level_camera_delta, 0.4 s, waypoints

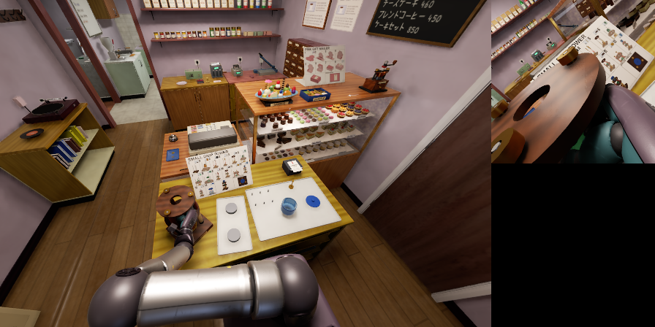R -328 742 437, -73 27 62, 64 -4 77, 13, tips 15 27 124, 16 67 125, 7 43 70, -10 40 61, -22 40 55. Base. Camera 978, 0 70 72, 100 0 0

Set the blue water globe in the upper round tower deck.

R582491434500500500501t500499501i499500500m499501504r500500505l501499504 B500500500
